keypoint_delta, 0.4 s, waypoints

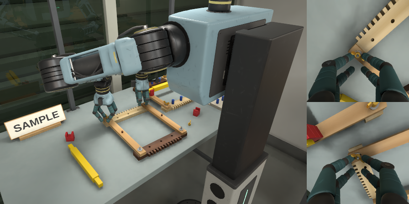R -54 589 1014, 0 100 0, 25 0 -97, 15, tips 18 -16 131, 19 16 131, -19 16 131, -19 -15 131. L -215 589 868, 0 100 0, 99 0 -15, 15, tips 19 16 132, 19 -16 131, -19 -15 131, -19 15 131. Base. Camera 641, 0 50 86, 100 -1 0

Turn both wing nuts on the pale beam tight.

R500500506511500497489500503t500500501i500497500m500500500r500500500 L494500502492500491508500509t500499500i500502499m500500500r500500500 B500500500
